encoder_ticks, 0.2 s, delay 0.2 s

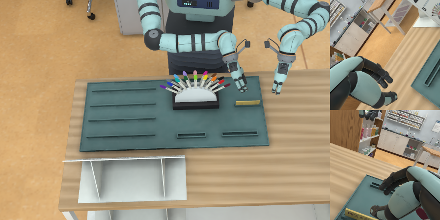R joints 90 5 -72 88 52 -89 139, 463 242 132, 13 50 -86, 99 1 15, 31, tips 13 17 104, 20 61 105, 5 61 105. L joints 64 82 -31 101 105 -92 56, 555 355 252, 0 0 -100, -100 8 0, 16, tips 12 -25 104, 20 -53 105, 5 -53 105. Torso joints 216. Base. Camera 1625 192 1605, -56 -14 -82, -17 98 -6
3068,2105,1226,3052,2640,1031,3632,31,13,17,104,20,61,105,5,61,105,2776,2980,1694,3193,3239,1001,2691,16,12,-25,104,20,-53,105,5,-53,105,216,0,0,2048

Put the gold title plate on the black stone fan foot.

3012,2036,1132,2955,2467,1122,3673,31,13,17,104,20,61,105,5,61,105,2776,2978,1695,3179,3235,1004,2675,16,12,-25,104,20,-53,105,5,-54,105,216,0,0,2048
